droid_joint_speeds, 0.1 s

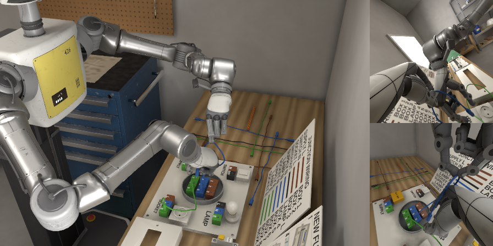R joints 52 41 -51 107 69 -66 38, 614 -39 174, -34 23 -91, 79 60 -15, 20, tips 14 25 135, 16 76 136, 7 47 80, -11 44 71. L joints 60 38 -45 102 85 -54 -13, 660 -32 293, 7 -34 -94, -20 92 -35, 0, tips 19 -46 123, 19 -59 125, 7 -48 68, -11 -46 60. Torso joints 794. Base. Camera 912 -895 966, -30 77 -56, 94 35 -3

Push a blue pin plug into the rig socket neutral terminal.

[-0.02, 0.01, 0.02, 0.00, 0.03, 0.03, -0.02, 0.82, 0.007, 0.020, 0.000, 0.006, -0.017, 0.000, 0.000, 0.000, 0.000, 0.000, 0.000, 0.000, 0.00, 0.00, 0.00, 0.00, -0.01, 0.00, 0.01, 1.00, 0.000, 0.000, 0.000, 0.000, 0.000, 0.000, 0.000, 0.000, 0.000, 0.000, 0.000, 0.000, 0.000, 0.000, 0.000, 0.00]
